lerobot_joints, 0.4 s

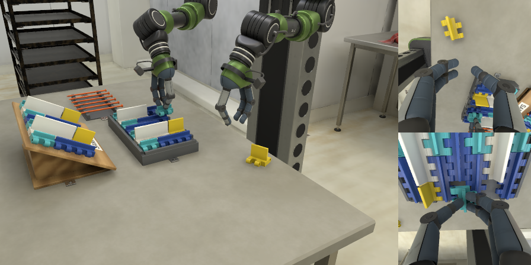R joints -24 9 82 35 -72 115, 490 27 99, -1 -1 -100, -11 -99 1, 2, tips 0 -10 144, 12 10 146, -12 9 146. L joints 12 -14 110 11 -57 163, 437 275 119, 0 -1 -100, 100 -5 0, 23, tips 0 21 145, 12 -19 147, -12 -19 146. Torso joints 826. Base. Camera 1066 879 482, -58 -69 -42, -77 64 1
{"right_j1.pos": -23.9, "right_j2.pos": 9.0, "right_j3.pos": 82.4, "right_j4.pos": 35.3, "right_j5.pos": -72.4, "right_j6.pos": 115.4, "right_grip.pos": 2, "right_thumb_x.pos": 0.0, "right_thumb_y.pos": -9.8, "right_thumb_z.pos": 144.2, "right_index_x.pos": 11.5, "right_index_y.pos": 9.7, "right_index_z.pos": 145.6, "right_middle_x.pos": -11.5, "right_middle_y.pos": 8.9, "right_middle_z.pos": 146.2, "left_j1.pos": 11.6, "left_j2.pos": -14.0, "left_j3.pos": 110.1, "left_j4.pos": 11.3, "left_j5.pos": -57.3, "left_j6.pos": 163.1, "left_grip.pos": 18, "left_thumb_x.pos": 0.0, "left_thumb_y.pos": 20.8, "left_thumb_z.pos": 145.3, "left_index_x.pos": 11.5, "left_index_y.pos": -19.2, "left_index_z.pos": 146.9, "left_middle_x.pos": -11.5, "left_middle_y.pos": -19.3, "left_middle_z.pos": 146.5, "t1.pos": 825.6, "forward.pos": 0.0, "left.pos": 0.0, "turn_left.pos": 0.0}

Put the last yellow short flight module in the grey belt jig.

{"right_j1.pos": -24.6, "right_j2.pos": 10.1, "right_j3.pos": 79.0, "right_j4.pos": 35.8, "right_j5.pos": -69.7, "right_j6.pos": 114.5, "right_grip.pos": 0, "right_thumb_x.pos": 0.0, "right_thumb_y.pos": -4.1, "right_thumb_z.pos": 141.8, "right_index_x.pos": 11.5, "right_index_y.pos": 6.2, "right_index_z.pos": 144.2, "right_middle_x.pos": -11.5, "right_middle_y.pos": 3.8, "right_middle_z.pos": 144.4, "left_j1.pos": 22.9, "left_j2.pos": -16.5, "left_j3.pos": 106.1, "left_j4.pos": 10.4, "left_j5.pos": -50.7, "left_j6.pos": 163.7, "left_grip.pos": 18, "left_thumb_x.pos": 0.0, "left_thumb_y.pos": 20.5, "left_thumb_z.pos": 145.9, "left_index_x.pos": 11.5, "left_index_y.pos": -19.4, "left_index_z.pos": 146.9, "left_middle_x.pos": -11.5, "left_middle_y.pos": -19.4, "left_middle_z.pos": 146.7, "t1.pos": 825.7, "forward.pos": -0.1, "left.pos": -0.2, "turn_left.pos": 0.0}
